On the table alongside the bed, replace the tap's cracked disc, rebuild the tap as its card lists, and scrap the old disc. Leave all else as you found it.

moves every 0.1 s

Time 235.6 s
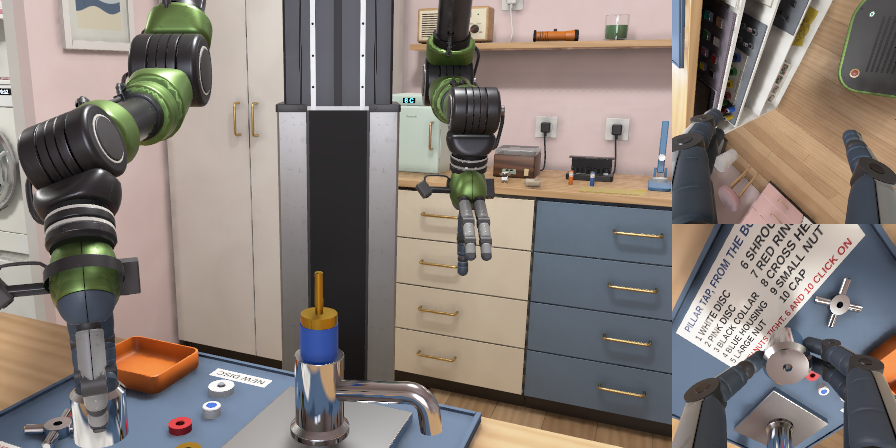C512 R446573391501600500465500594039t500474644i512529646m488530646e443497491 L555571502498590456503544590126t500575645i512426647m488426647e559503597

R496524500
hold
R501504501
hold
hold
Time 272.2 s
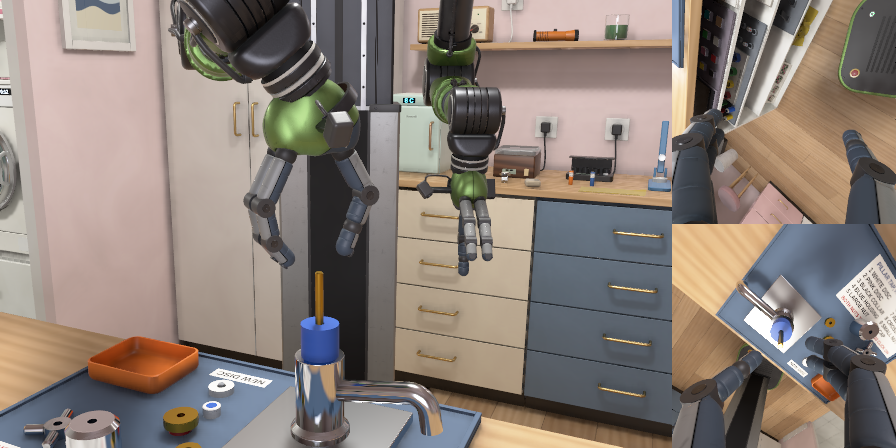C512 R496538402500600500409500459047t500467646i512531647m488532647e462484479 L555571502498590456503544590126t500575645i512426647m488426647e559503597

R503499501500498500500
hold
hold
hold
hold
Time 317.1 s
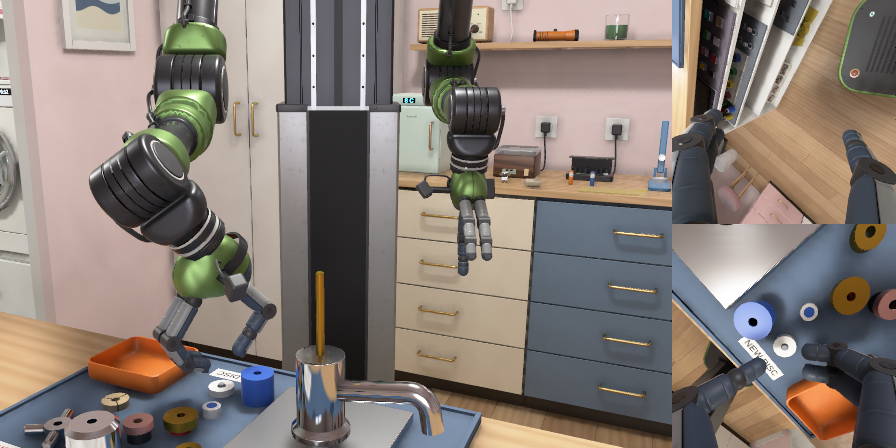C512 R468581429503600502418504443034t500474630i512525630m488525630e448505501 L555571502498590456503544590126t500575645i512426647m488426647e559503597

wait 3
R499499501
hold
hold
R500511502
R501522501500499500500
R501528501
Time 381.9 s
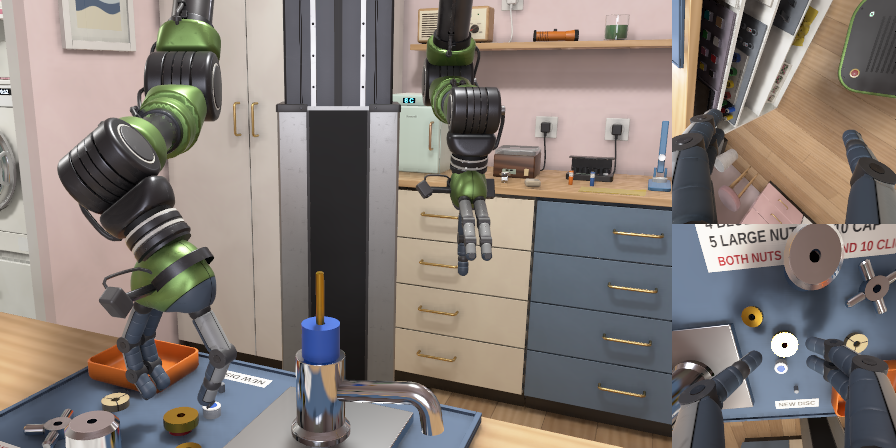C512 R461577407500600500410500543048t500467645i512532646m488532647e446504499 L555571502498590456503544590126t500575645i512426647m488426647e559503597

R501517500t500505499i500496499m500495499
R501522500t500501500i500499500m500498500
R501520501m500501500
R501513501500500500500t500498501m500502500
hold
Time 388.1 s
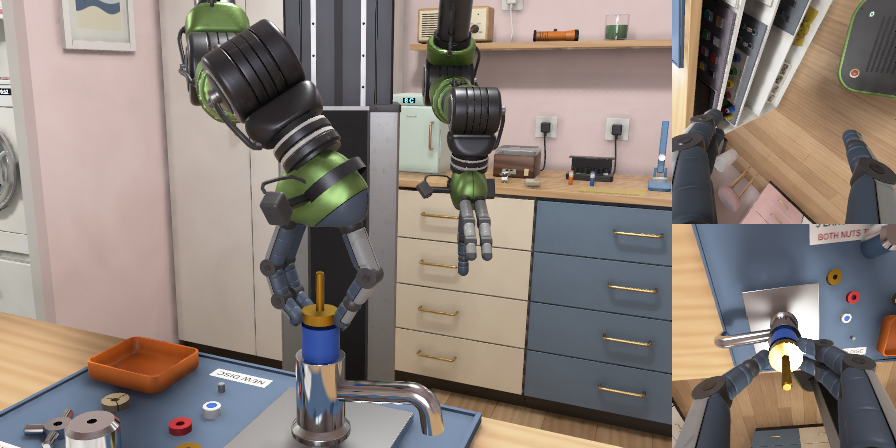C512 R498554402500600501415499552026t500478645i512522646m488522646e461498493 L555571502498590456503544590126t500575645i512426647m488426647e559503597

R499500500499568500500
R500499500498549500500
hold
hold
hold
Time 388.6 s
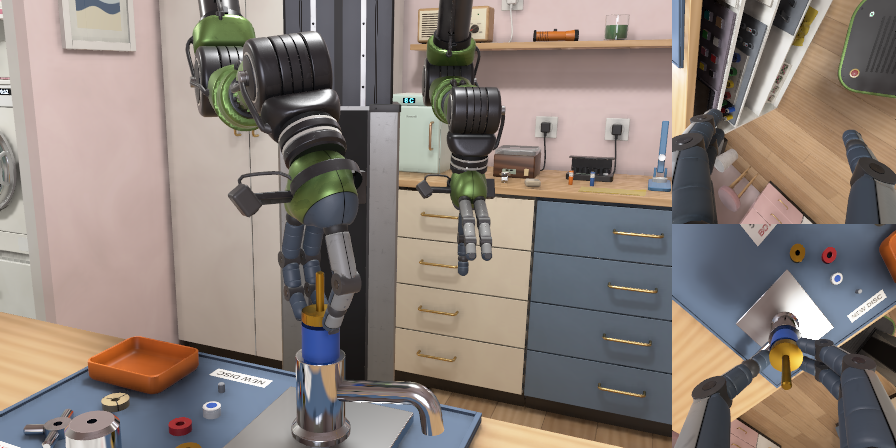C512 R497554401500600500453500588026t500478645i512522646m488522646e463502499 L555571502498590456503544590126t500575645i512426647m488426647e559503597

hold
hold
R499500501500499500500t500506499i500495499m500495499
R499500501500498500500t500499500i500499500m500499500
R499500501500497500500t500498500i500501500m500501500
R500500501502495501500t500497500i500503500m500503500
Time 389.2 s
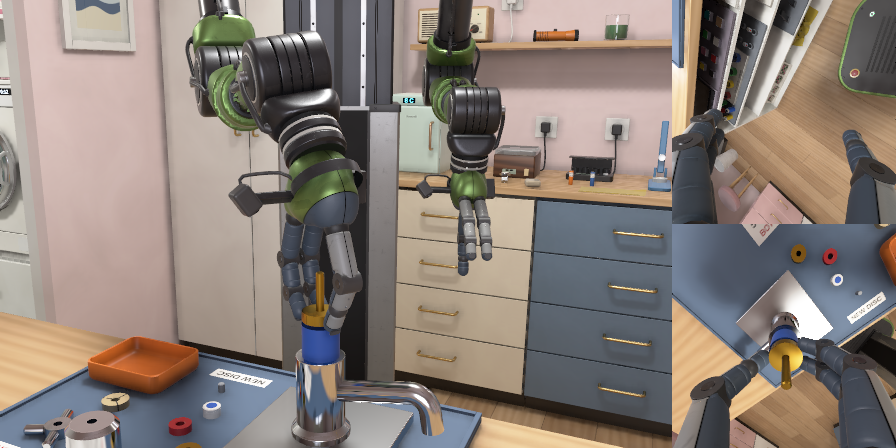C512 R497554401500600500451500587030t500476646i512523646m488523647e463502499 L555571502498590456503544590126t500575645i512426647m488426647e559503597

R501500500509487506500t500497500i500504500m500504500
R502499499516475512500t500497500m500504500
R502498500514456513500m500502500
R502497502508440509500t500498500m500501500
R501498504503429503500t500498500
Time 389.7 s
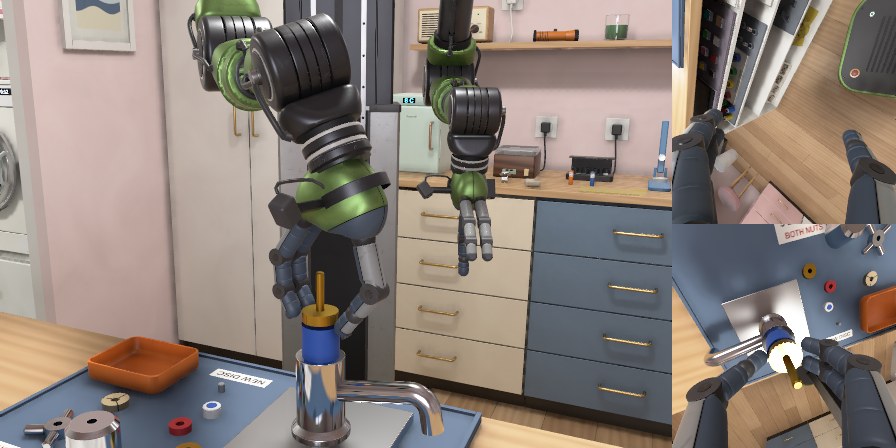C512 R498555402482598510416480550037t500473646i512527647m488527647e466492488 L555571502498590456503544590126t500575645i512426647m488426647e559503597

R501498504501424500500
R500498504500423499500
R500499504500423499500
R499499503500423499500m500501500
R499499503500423499500
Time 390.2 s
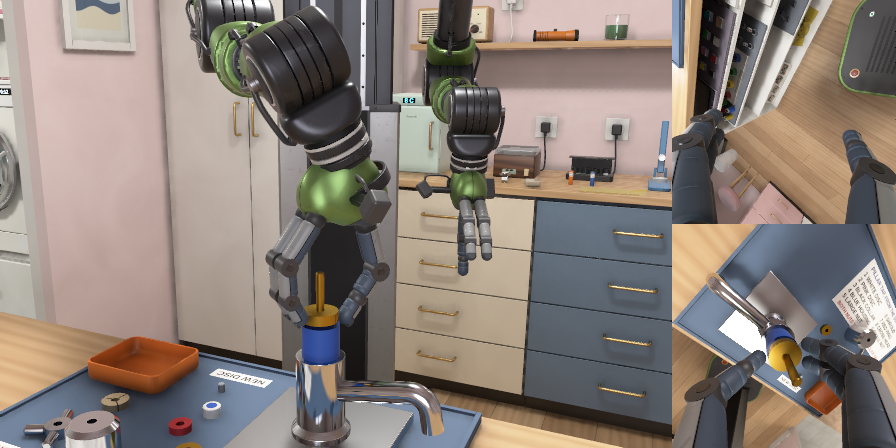C512 R498554402481598491412479457038t500471646i512527647m488527647e467486482 L555571503498590456503544590126t500575645i512426647m488426647e559503597

R498499503500423500500
R498499503501424500500
R497499503501424500500
R497498502501424500500
R497499502501423500500
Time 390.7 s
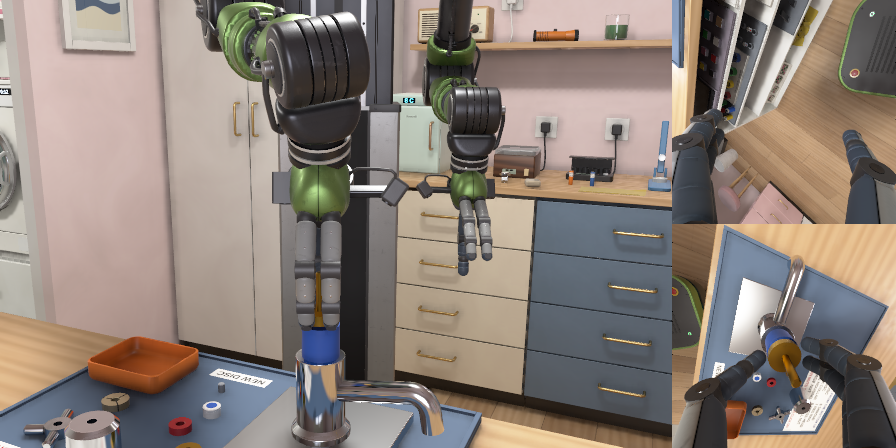C512 R497554402502598479509479403039t500471646i512527647m488528647e470479477 L555571502498590456503544590126t500575645i512426647m488426647e559503597

R497499501501423500500
R497499500500423500500
R497499500500423500500
R498499500500423501500
R498499500500423501500
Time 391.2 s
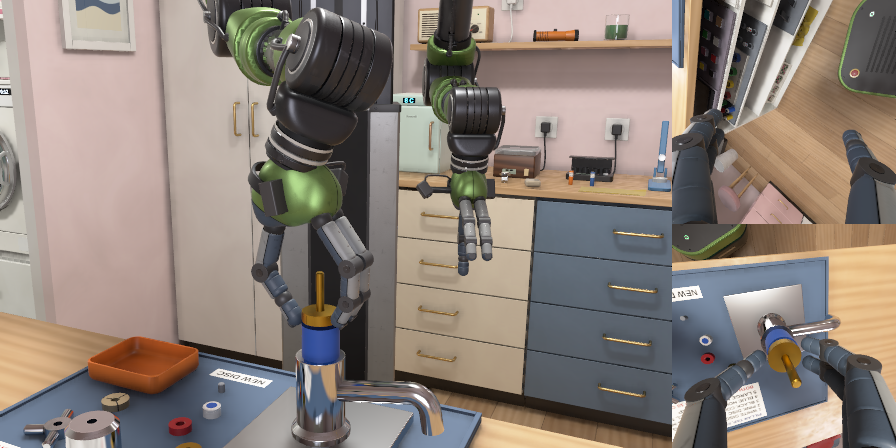C512 R497554402519598491586479454039t500471646i512527647m488528647e472481479 L555571502498590456503544590126t500575645i512426647m488426647e559503597

R499499499500423501500
R499499499500423501500
R500499499499423500500
R500499499499423500500
R500500500499423500500
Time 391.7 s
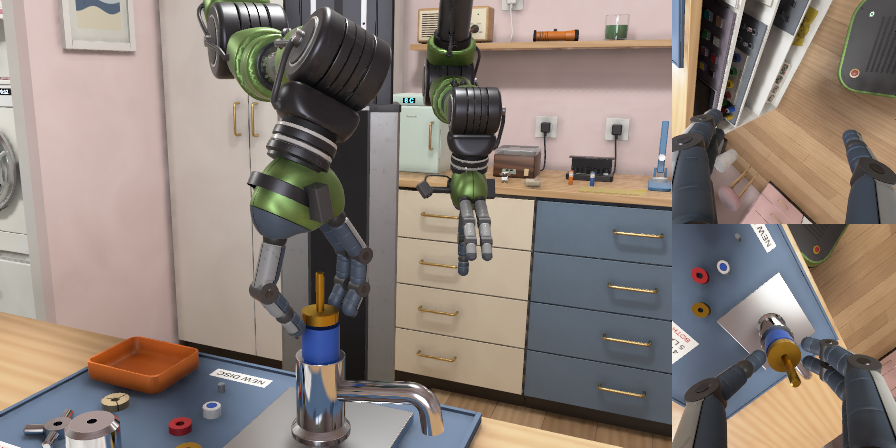C512 R497554401516598514573479565039t500471646i512527647m488528647e471488485 L555571502498590456503544590126t500575645i512426647m488426647e559503597

R501499499499424500500
R501499500499424500500
R501499500499428500500
R500499500499448500500
R500499500499471500500
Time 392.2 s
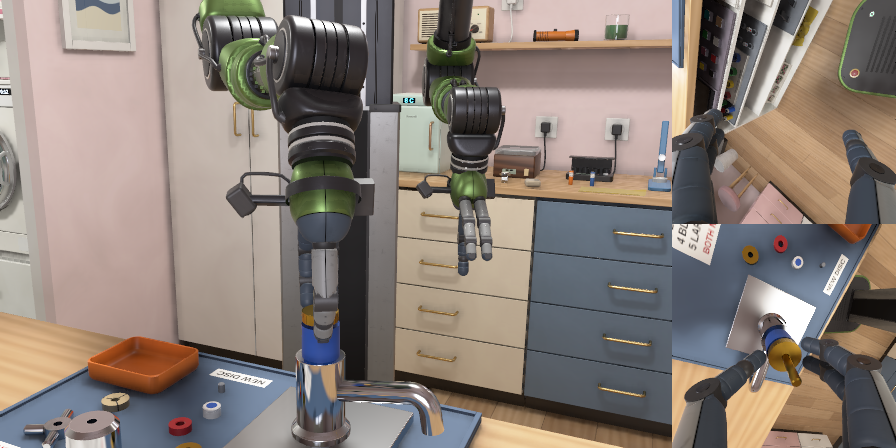C512 R497554401497598520488479597039t500471646i512527647m488528647e468492489 L555571502498590456503544590126t500575645i512426647m488426647e559503597

hold
hold
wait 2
R499499501500502500500t500505500i500495500m500495500
R499499501500503500500
R499499501500504500500t500505500i500495500m500495500
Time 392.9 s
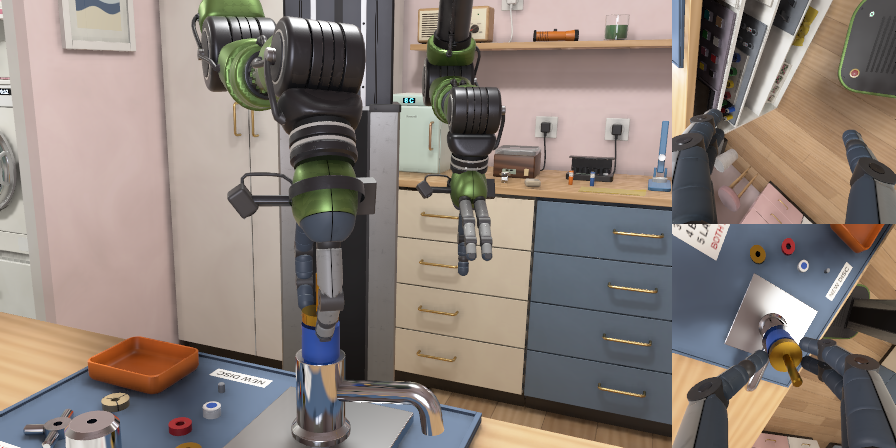C512 R497554401497598520485480597033t500475646i512524647m488525647e468492489 L555571502498590456503544590126t500575645i512426647m488426647e559503597

Rt500505500i500499500m500495500
R499499501500503500500t500503499i500498499m500498499
R499500501500507500500t500508497i500493498m500494498
R498500502500526500500t500513495i500489497m500490497
R498499502500548500500t500514495i500489497m500489497
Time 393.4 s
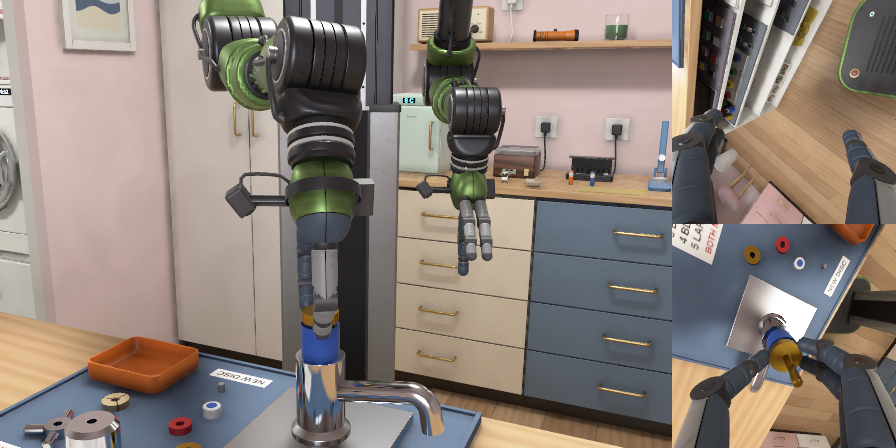C512 R497554401499598520495480598028t500477645i512522646m488523646e468492489 L555571502498590456503544590126t500575645i512426647m488426647e559503597

R497499502500564500500i500489497m500489497
R497499503500571500500
R497499503499574501500
R497499503500574501500
R498499504500574501500
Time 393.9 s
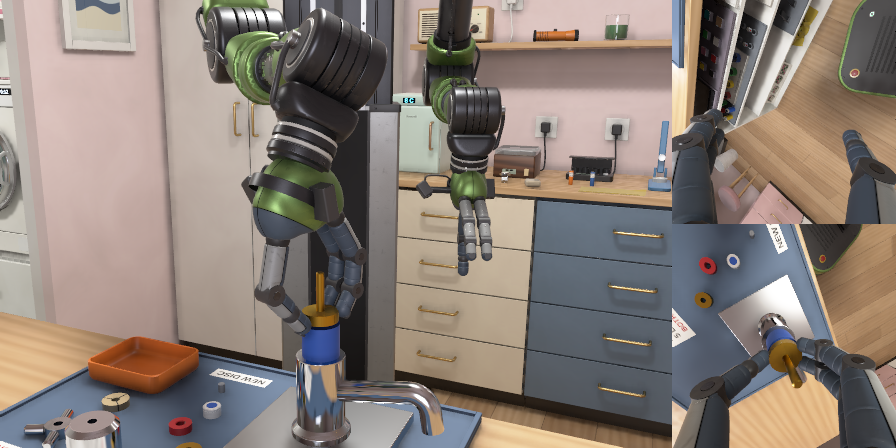C512 R497554402515598514571479567027t500477645i512522646m488522646e471489486 L555571502498590456503544590126t500575645i512426647m488426647e559503597

R498499504500574501500
R499499504500574501500
R500499504500574500500
R500499504500573500500
R501499504501573500500
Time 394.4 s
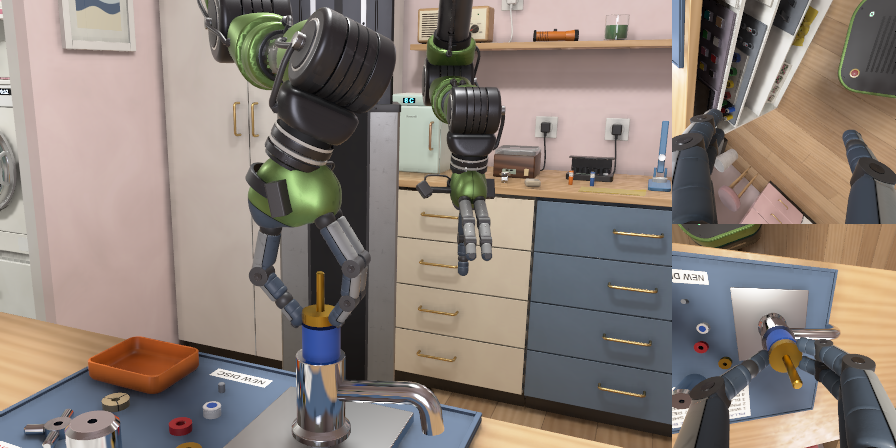C512 R497555402519598491590479461027t500477645i512522646m488522646e472482480 L555571502498590456503544590126t500575645i512426647m488426647e559503597

R501499503501573500500
R501499503501574500500
R502499502500574500500
R502499502500574500500
R502499501500574499500
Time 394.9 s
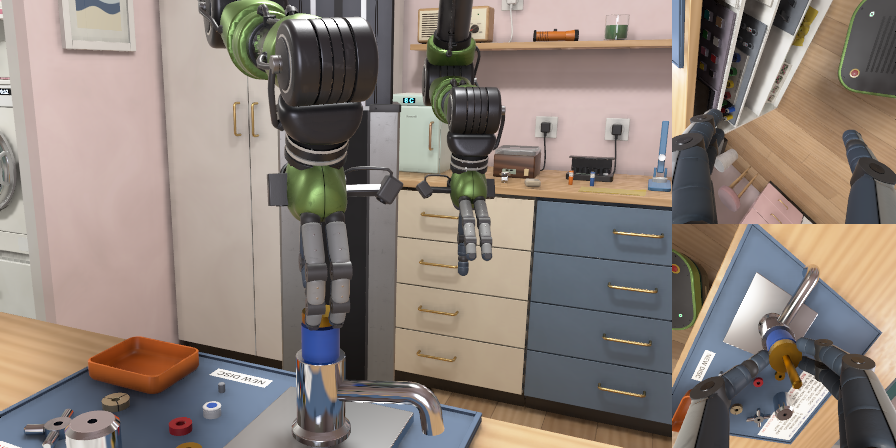C512 R497555403502598480511480403027t500478645i512521646m488522646e471478477 L555571502498590456503544590126t500575645i512426647m488426647e559503597

R502499501500574499500
R502499500500574499500
R502499499500574499500
R501499499500573499500
R501499499500573500500
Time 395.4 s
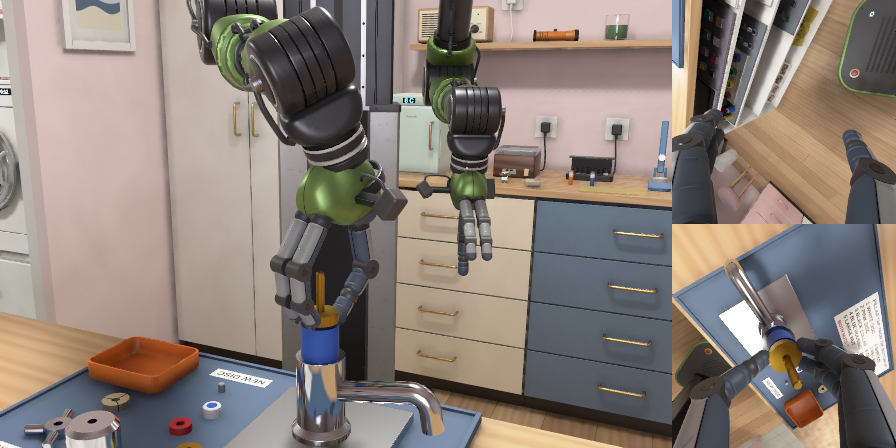C512 R498555402483598488421480443027t500478645i512521646m488522646e468484481 L555571502498590456503544590126t500575645i512426647m488426647e559503597

R500499499500573500500
R500499498500574500500
R499499498499574500500
R499499499499574500500
R498499499499573500500
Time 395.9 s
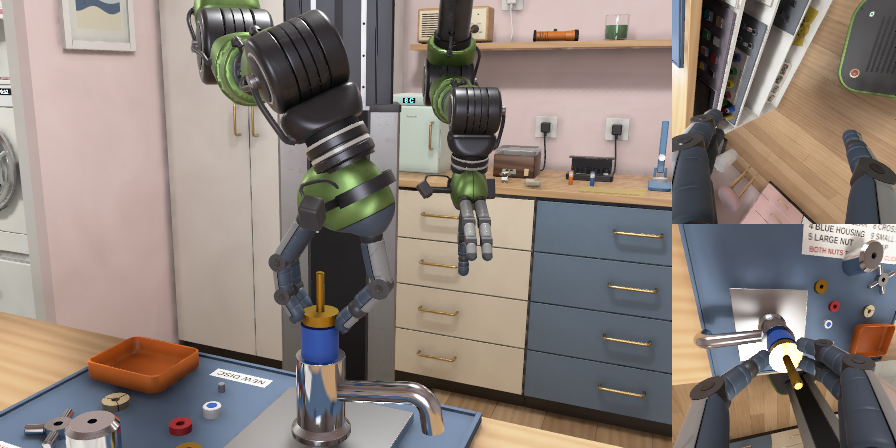C512 R498555402481598509411479541027t500478645i512521646m488522646e467491486 L555571502498590456503544590126t500575645i512426647m488426647e559503597

R498499499499569500500
R498499499499550499500
R499499500499528500500
hold
R500499501
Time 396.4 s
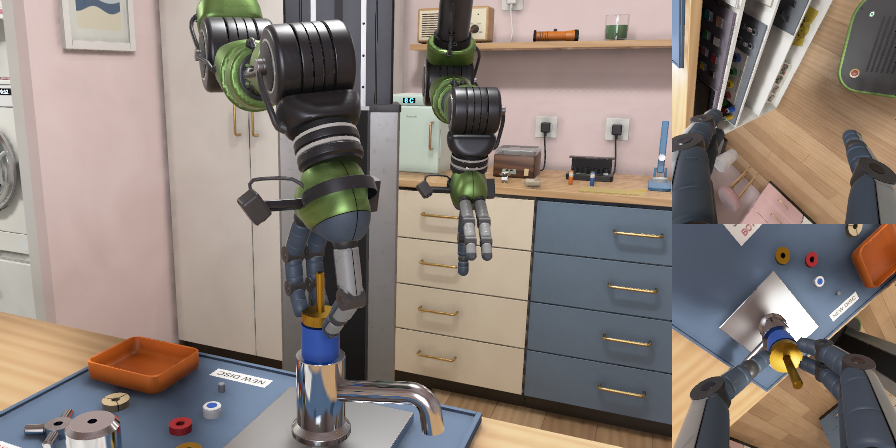C512 R498555401491598517454480587027t500478645i512522646m488522647e467493489 L555571503498590456503544590126t500575645i512426647m488426647e559503597

R500499501500500500500
hold
R500499501500499500500t500506498i500495498m500494498
R500499501500498500500t500499500i500499500m500499500
R500499502500485500500t500498500i500501500m500501500
R501499503500463500500t500497500i500502500m500503500
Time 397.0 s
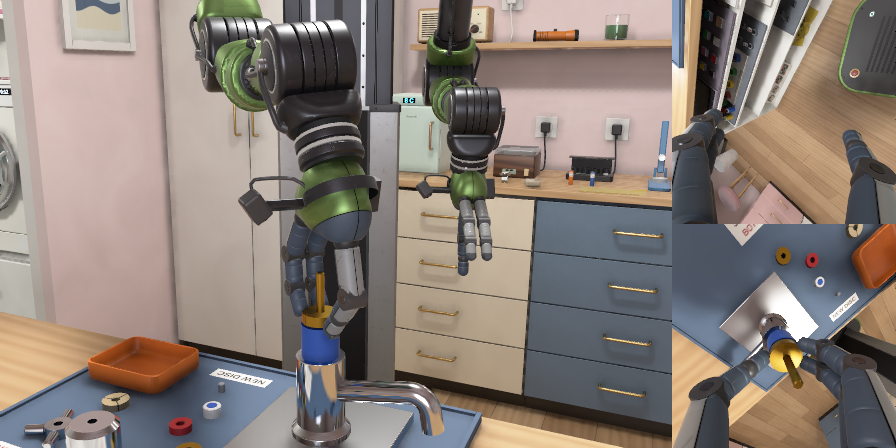C512 R498555401490598517451480585030t500476645i512523647m488523647e467493489 L555571502498590456503544590126t500575645i512426647m488426647e559503597

R501499503500443500500t500497500i500503500m500504500
R501500503500431500500m500503500
R501499503500427500500i500502500
R500499504500426499500t500499500
R500499503500426499500i500501500
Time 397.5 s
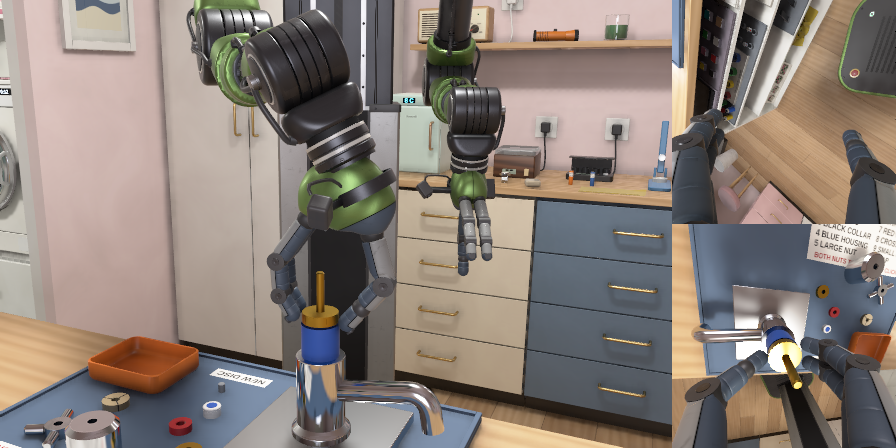C512 R498555402479598502403479513036t500473645i512526647m488527647e467490485 L555571502498590456503544590126t500575645i512426647m488426647e559503597

R499499504501426499500i500501500
R499499503500426499500t500499501
R499499503501426500500
R498499503500426500500
R498498503501426500500t500499500
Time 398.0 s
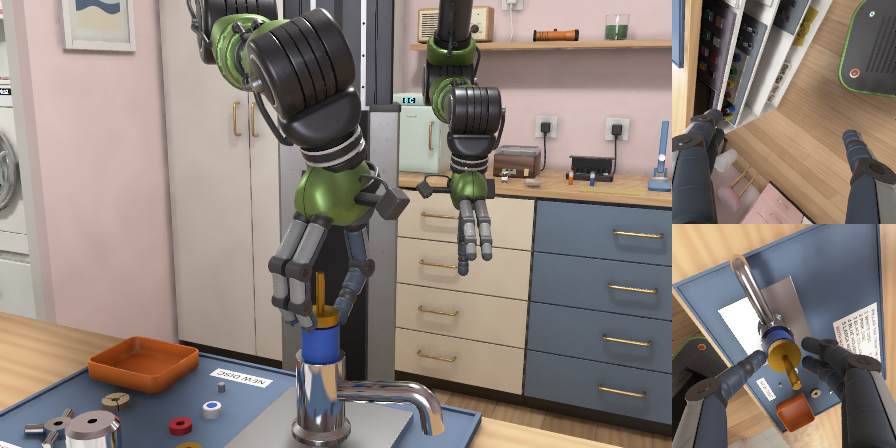C512 R497555402488598483442479422038t500472646i512527647m488527647e469482479 L555571502498590456503544590126t500575645i512426647m488426647e559503597

R497499503501426500500
R497499502501426500500
R497499502500426500500
R497499501500426500500
R497499501500426500500
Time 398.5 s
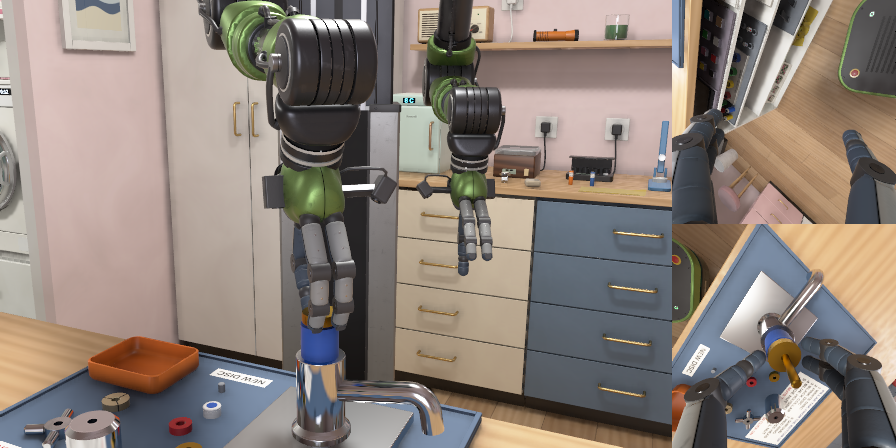C512 R497555402509598481540479411039t500471646i512527647m488527647e471479477 L555571502498590456503544590126t500575645i512426647m488426647e559503597

R498498500501426501500
R498499500500426501500
R498499499500426501500
R498499499500426501500
R499499499500426501500
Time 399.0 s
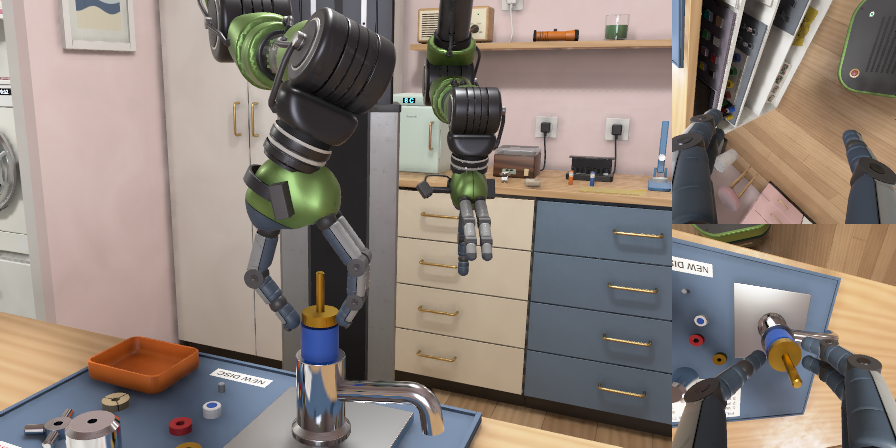C512 R497555402521598498597479491039t500471646i512527647m488527647e472483481 L555571502498590456503544590126t500575645i512426647m488426647e559503597

R500499499500426500500
R500500500500426500500
R501499499499426500500
R501499500499426500500
R501499500499426500500
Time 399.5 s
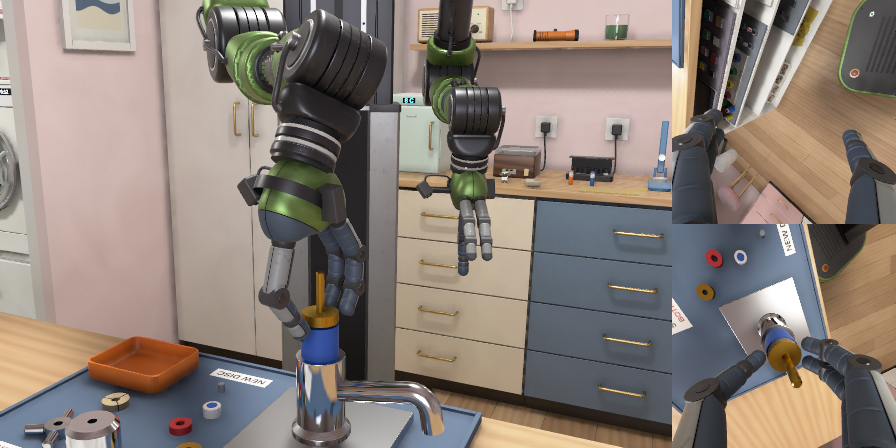C512 R497555401513598516563479575039t500471646i512527647m488527647e470490487 L555571502498590456503544590126t500575645i512426647m488426647e559503597

R501499500499426500500
R501499500499439500500
R500499499499461500500
hold
hold
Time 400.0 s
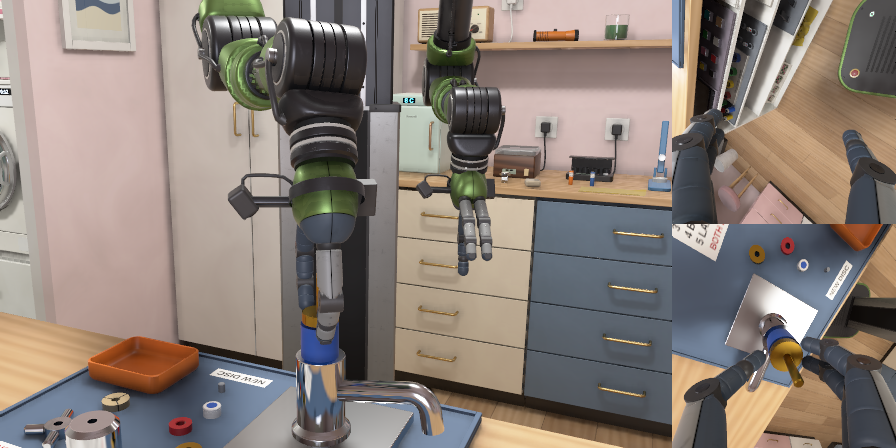C512 R497555401496598520484480597039t500471646i512527647m488527647e468492489 L555571502498590456503544590126t500575645i512426647m488426647e559503597

hold
hold
R499499502500501499500t500504500i500496500m500495500
R499499502500502499500t500505500i500495500
R499499502500503500500t500505500i500495500m500495500
R499499501500504500500t500505500i500495500m500499500
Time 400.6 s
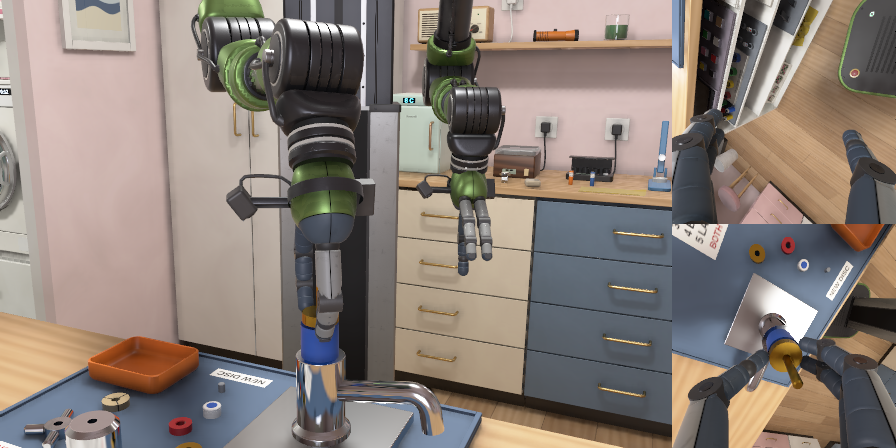C512 R497555401497598520485480597032t500475646i512524647m488524647e468493489 L555571502498590456503544590126t500575645i512426647m488426647e559503597

R500499501500504500500t500501500i500499500m500498500
R499499501500508500500t500506498i500495498m500494498
R498500501500526500500t500511496i500491497m500490497
R498500501500547500500t500514495i500489496m500488496
R497499502500564500500
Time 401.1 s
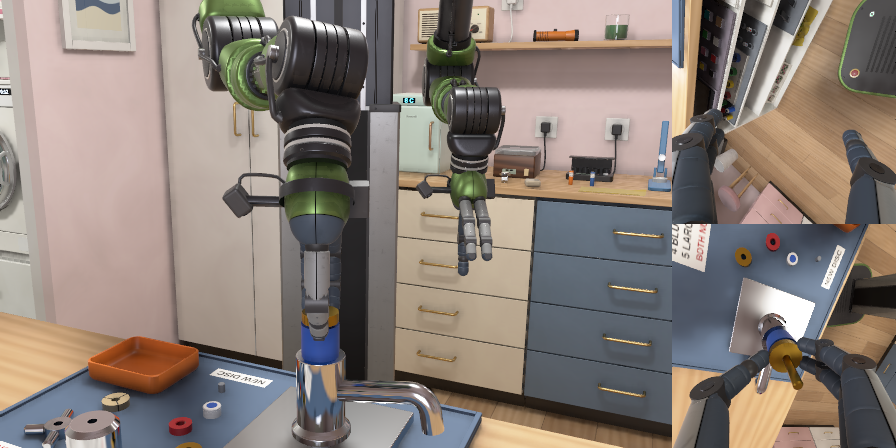C512 R497555401502598520510479597028t500477645i512522646m488523647e468492489 L555571502498590456503544590126t500575645i512426647m488426647e559503597

R497499502500571501500i500489497m500488497
R497499503500574501500
R498499503500574501500
R498499503500574501500
R499499503500574501500
